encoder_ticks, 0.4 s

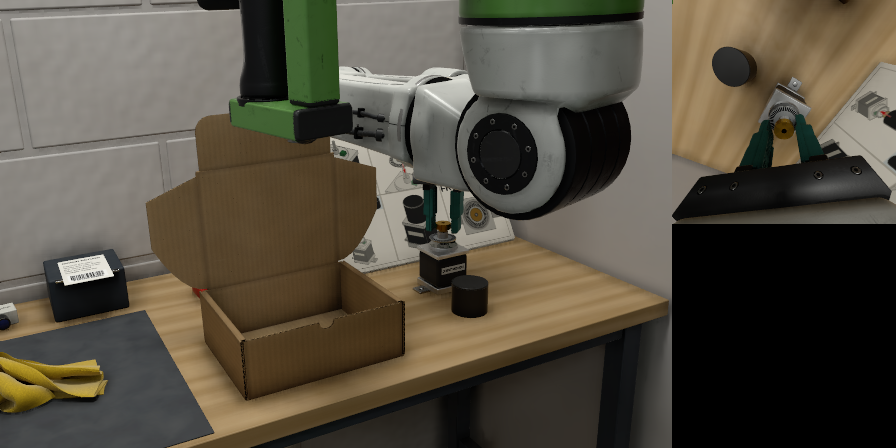R joints -6 92 96 101 89 83 145, 776 -336 115, 0 0 -100, 87 50 0, 33. Torso joints 347. Base. Camera -33 482 489, 77 -56 -31, -60 -80 -4
1984,3093,3144,3195,3065,2996,3699,33,347,0,0,2048

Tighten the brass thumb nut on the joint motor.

1985,3093,3147,3195,3067,2994,3103,33,349,0,0,2048
